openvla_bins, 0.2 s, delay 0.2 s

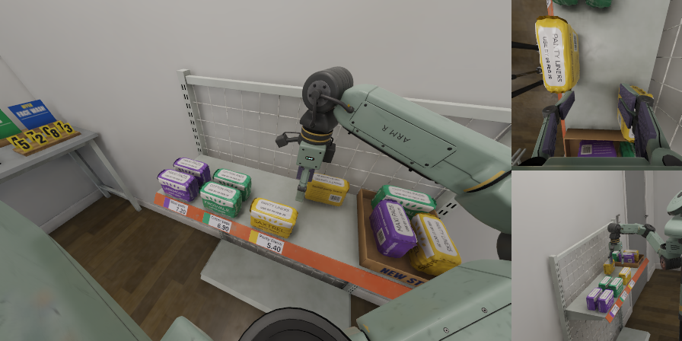R 128 41 468, -1 76 65, 35 -60 72, 73. Base. Camera 457, 0 -76 -65

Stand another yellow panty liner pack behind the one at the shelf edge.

156 118 139 129 127 127 155 128 128 128
